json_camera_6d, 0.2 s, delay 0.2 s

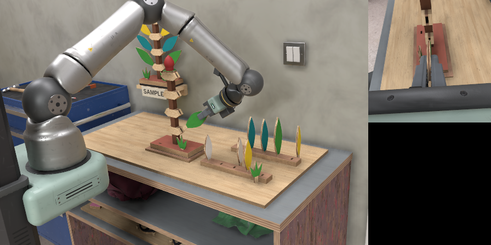R 61 -23 1337, -58 41 71, 65 -30 70, 4. Base. Camera 593, -8 -94 -33
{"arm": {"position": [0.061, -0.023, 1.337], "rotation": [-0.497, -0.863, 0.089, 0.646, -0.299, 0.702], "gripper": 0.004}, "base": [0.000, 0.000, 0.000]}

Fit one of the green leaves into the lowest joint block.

{"arm": {"position": [0.053, -0.018, 1.347], "rotation": [-0.497, -0.863, 0.089, 0.646, -0.299, 0.703], "gripper": 0.000}, "base": [0.000, 0.000, 0.000]}
